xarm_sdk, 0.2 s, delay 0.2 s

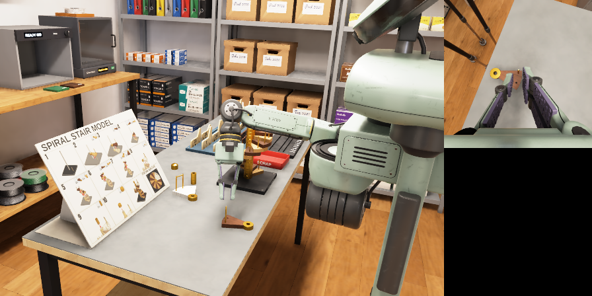R 560 -162 95, -22 45 -87, 90 43 0, 18. Base. Camera 112 755 604, 43 -84 -34, -88 -47 4
arm.set_servo_cartesian([560.2, -162.3, 95.2, -179.8, -30.0, 115.5])
arm.set_gripper_position(128)
base.move(0.0, 0.0, 0.0)

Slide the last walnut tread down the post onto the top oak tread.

arm.set_servo_cartesian([551.9, -143.1, 58.2, -179.8, -30.0, 115.5])
base.move(0.0, 0.2, 0.0)
